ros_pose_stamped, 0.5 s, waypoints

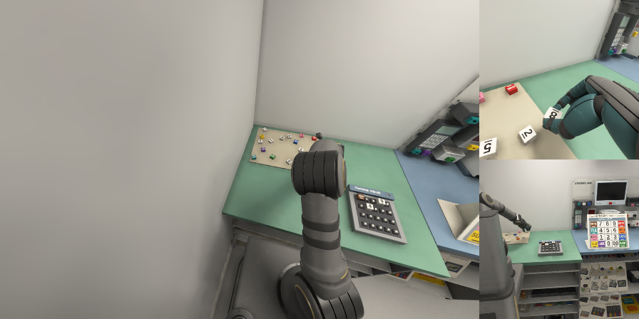R 624 -73 78, 51 29 -81, 50 -86 1, 8, tips 15 25 104, 13 53 105, 5 38 53. Base. Camera 14 180 638, 62 16 -77, 26 -97 0
pose: {position: {x: 0.6243, y: -0.0732, z: 0.0780}, orientation: {x: -0.917, y: -0.249, z: -0.301, w: 0.077}}
gripper: {position: 0.0077}
thumb: {thumb_x: 0.0145, thumb_y: 0.0249, thumb_z: 0.1042}
index: {index_x: 0.0128, index_y: 0.0525, index_z: 0.1053}
middle: {middle_x: 0.0053, middle_y: 0.0377, middle_z: 0.0530}
base: {forward: 0.0000, left: 0.0000, turn_left: 0.000}

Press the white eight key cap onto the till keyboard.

pose: {position: {x: 0.6086, y: -0.0864, z: 0.0842}, orientation: {x: -0.936, y: -0.178, z: -0.299, w: 0.053}}
gripper: {position: 0.0000}
thumb: {thumb_x: 0.0165, thumb_y: 0.0559, thumb_z: 0.0891}
index: {index_x: 0.0188, index_y: 0.0215, index_z: 0.0883}
middle: {middle_x: 0.0053, middle_y: 0.0378, middle_z: 0.0529}
base: {forward: 0.0000, left: 0.0006, turn_left: 0.000}
